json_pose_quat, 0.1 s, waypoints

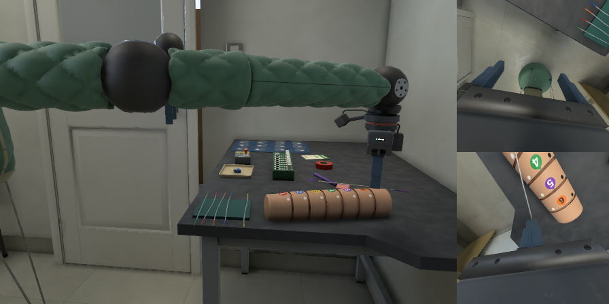R 1098 -177 883, -1 -1 -100, 45 90 -1, 0. L 616 180 989, 0 0 -100, 0 -100 0, 110. Camera 729 -882 1112, 6 98 -21, 100 -6 0
{"right": {"position": [1.098, -0.177, 0.883], "rotation": [0.002, -0.229, -0.973, 0.003], "gripper": 0.000}, "left": {"position": [0.616, 0.180, 0.989], "rotation": [0.000, -1.000, 0.000, 0.001], "gripper": 0.110}}

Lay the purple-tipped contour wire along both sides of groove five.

{"right": {"position": [1.091, -0.164, 0.884], "rotation": [0.000, -0.437, -0.899, -0.001]}, "left": {"position": [0.616, 0.179, 0.989], "rotation": [0.001, -1.000, 0.000, 0.001]}}
